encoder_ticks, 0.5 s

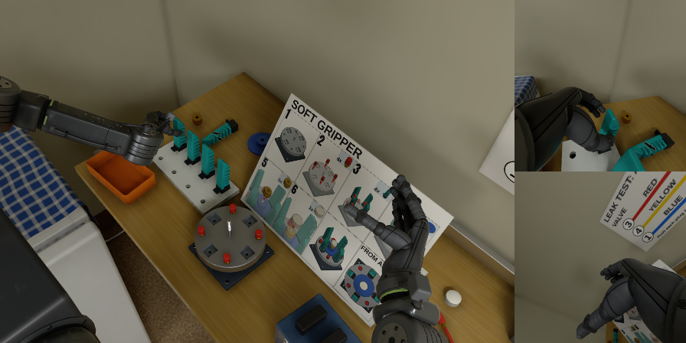R joints 9 53 3 116 106 -31 62, 515 -230 443, 18 97 17, 98 -15 -15, 81, tips 13 -10 103, 18 89 104, 3 90 105, -11 90 102, -24 88 86. L joints 49 53 -85 94 3 -77 172, 566 363 96, 72 -2 -69, -4 -100 0, 38, tips 12 -14 104, 20 -64 105, 5 -64 105, -8 -34 55, -18 -33 50. Torso joints 919. Base. Camera 118 -403 998, 43 45 -78, 72 -69 0
2146,2650,2086,3373,3256,1691,2756,81,13,-10,103,18,89,104,3,90,105,-11,90,102,-24,88,86,2610,2656,1079,3122,2085,1174,4000,38,12,-14,104,20,-64,105,5,-64,105,-8,-34,55,-18,-33,50,919,0,0,2048

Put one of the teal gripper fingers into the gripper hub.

2144,2649,2087,3373,3257,1691,2755,81,13,-10,103,18,89,104,3,90,105,-11,90,102,-24,88,86,2579,2624,1121,3068,2067,1196,3981,38,12,-14,104,20,-64,105,5,-64,106,-8,-33,55,-18,-33,49,919,0,0,2048
